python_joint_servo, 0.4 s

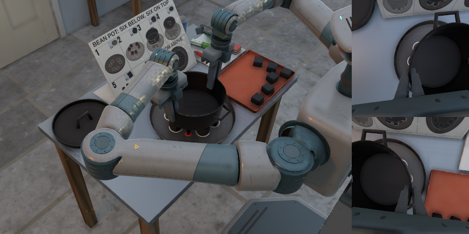R joints 95 30 -88 117 -85 85 -92, 513 -56 96, 1 13 -99, -1 -99 -13, 12. L joints 93 44 -86 121 97 -87 77, 512 158 95, -1 -13 -99, 0 -99 13, 7. Torso joints 571. Base. Camera -74 797 1040, 45 -50 -74, -74 -67 0
right.servo_j([1.655, 0.521, -1.534, 2.044, -1.477, 1.477, -1.608])
right.gripper.move(0.012)
left.servo_j([1.627, 0.762, -1.500, 2.103, 1.697, -1.517, 1.350])
left.gripper.move(0.007)
torso.move(0.571)
base.move(0.000, 0.000, 0.000)

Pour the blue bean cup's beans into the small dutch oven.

right.servo_j([1.652, 0.526, -1.530, 2.038, -1.472, 1.476, -1.623])
right.gripper.move(0.082)
left.servo_j([1.626, 0.765, -1.498, 2.104, 1.691, -1.516, 1.339])
left.gripper.move(0.029)
